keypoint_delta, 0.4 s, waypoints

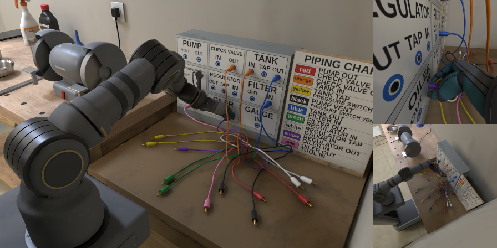R 137 487 874, 50 71 50, 71 0 -71, 10, tips 6 24 104, 13 56 105, 6 38 54. Base. Camera 550, 0 51 86, 100 1 0

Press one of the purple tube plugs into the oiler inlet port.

R499497499493499507507499494t509493501i500504500m500499508 B500500500
